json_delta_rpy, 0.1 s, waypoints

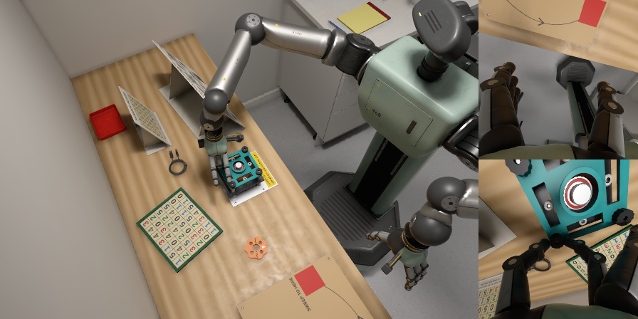R 580 -332 120, 2 5 -100, 45 89 5, 21, tips 0 -23 145, 23 104 128, 0 16 147, -23 103 129. L 440 282 276, 0 0 -100, 0 -100 0, 126, tips 0 76 145, 23 -74 147, 0 -74 147, -23 -74 147. Base. Camera 887 263 1222, -29 -43 -86, -80 60 -4

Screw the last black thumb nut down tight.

{"right": {"position": {"x": 1.0, "y": -2.3, "z": 0.3}, "rotation": {"roll": 0.0, "pitch": 0.0, "yaw": -54.4}, "grip": 0.04, "thumb": {"thumb_x": 0.0, "thumb_y": 6.2, "thumb_z": -1.4}, "index": {"index_x": 0.0, "index_y": 0.1, "index_z": -0.1}, "middle": {"middle_x": 0.0, "middle_y": -17.5, "middle_z": -7.4}, "ring": {"ring_x": 0.0, "ring_y": 0.6, "ring_z": -0.5}}, "left": {"position": {"x": 0.2, "y": -0.4, "z": 0.1}, "rotation": {"roll": 0.3, "pitch": 0.1, "yaw": 0.1}}, "base": {"forward": -0.2, "left": 0.2, "turn_left": 0.0}}
